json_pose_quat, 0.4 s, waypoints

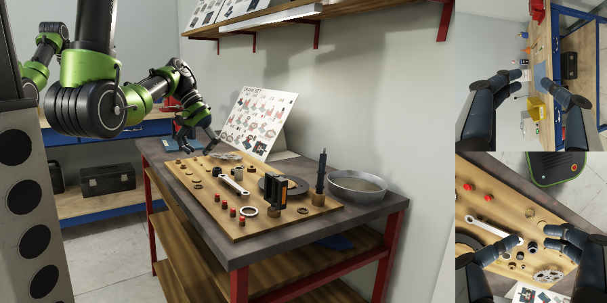R 281 -283 968, 0 0 -100, 16 99 0, 35, tips 0 -26 129, 12 26 131, -12 26 131. L 611 413 1197, 90 33 -30, -29 -10 -95, 30, tips 0 24 145, 12 -23 146, -12 -23 146. Base. Camera -441 -605 1223, 91 29 -30, 30 -95 1
{"right": {"position": [0.281, -0.283, 0.968], "rotation": [0.002, 0.081, 0.997, 0.001], "gripper": 0.035, "thumb": [0.000, -0.026, 0.129], "index": [0.012, 0.026, 0.131], "middle": [-0.012, 0.026, 0.131]}, "left": {"position": [0.611, 0.413, 1.197], "rotation": [0.484, -0.660, 0.465, -0.337], "gripper": 0.030, "thumb": [0.000, 0.024, 0.145], "index": [0.012, -0.023, 0.146], "middle": [-0.012, -0.023, 0.146]}, "base": [0.000, 0.000, 0.000]}

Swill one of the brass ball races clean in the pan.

{"right": {"position": [0.277, -0.285, 0.858], "thumb": [0.000, -0.027, 0.129]}, "left": {"position": [0.611, 0.413, 1.196]}}
